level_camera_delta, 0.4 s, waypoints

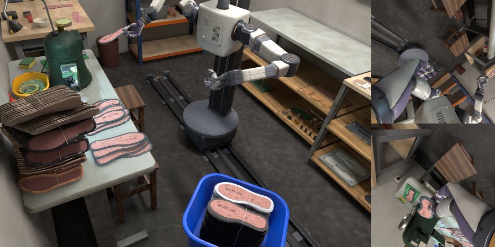R -368 802 1867, -84 -2 -54, -9 99 11, 0, tips 14 40 124, 20 53 126, 3 53 124, -13 48 122, -28 50 109. L 168 787 1317, -41 -3 91, 12 -99 3, 39, tips 15 -20 124, 21 -74 125, 4 -74 125, -12 -74 122, -27 -77 109. Base. Camera 1706, 4 65 76, 100 -6 0

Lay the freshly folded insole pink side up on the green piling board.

R453523501495515495500t505527488i500481491m501494497r500501500l500500500 L500500500500500500501t500500501i500500500m500501500r500500500l500500500 B500500500
